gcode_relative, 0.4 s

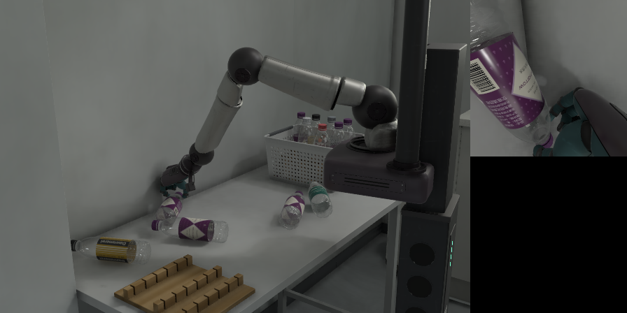R 713 -8 798, 21 -53 -82, 93 37 -1, 24, tips 15 20 124, 15 74 125, 6 43 74, -10 40 66, -22 39 60. Base. Camera -303 1418 1453, 46 -84 -29, -88 -48 -2

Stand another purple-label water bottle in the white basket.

G91 G1 X1.8 Y-2.4 Z-4.8 A0.0 B0.0 C0.0 S21.4
M100 (thumb) -0.5 1.3 0.0
M100 (index) -0.5 -1.9 0.0
M100 (ring) 0.0 0.0 0.9
